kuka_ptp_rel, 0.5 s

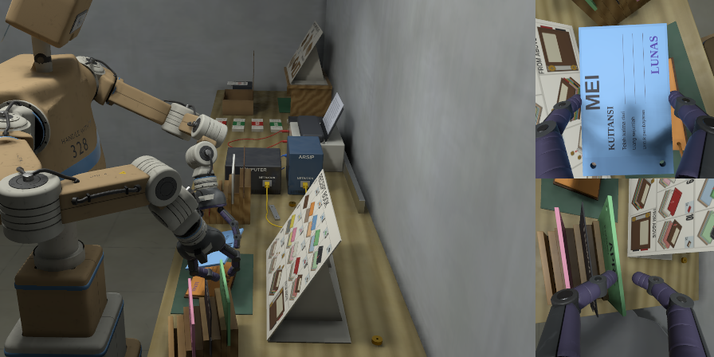R joints 83 67 -83 108 -58 3 127, 444 -303 213, 35 43 -84, 93 -2 37, 17, tips 0 -17 146, 0 16 146. L joints 62 10 -69 86 -71 -28 130, 409 -22 124, 18 -45 -87, -92 24 -31, 99, tips 0 59 146, 0 -57 147. Torso joints 550. Base. Camera 510 -1379 859, 2 93 -37, 100 -1 2

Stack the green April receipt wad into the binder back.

R: PTP_REL {A1 -0.29, A2 0.21, A3 -0.03, A4 0.16, A5 0.39, A6 -0.03, A7 -0.09}
R: GRIP(17.3)
L: PTP_REL {A1 3.93, A2 -3.63, A3 -6.04, A4 -15.12, A5 -0.02, A6 15.65, A7 6.15}
L: GRIP(84.9)
SET_torso({t1 1.0})
